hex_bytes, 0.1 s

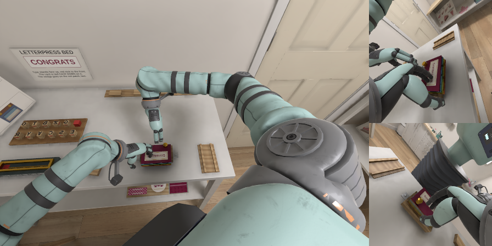R -71 521 344, -1 100 -1, 18 -1 -98, 27, tips 13 20 104, 18 59 105, 3 59 105. L -125 549 254, 0 100 0, -72 0 -69, 52, tips 13 -7 104, 18 -71 105, 3 -72 105. Base. Head -40 49. Camera 1415, 4 79 61, 100 -5 0

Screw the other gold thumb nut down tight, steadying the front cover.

83084B8007F880963AAB080080080080080080080080080080080080080080080057A800800800800800800800800800800800800800800
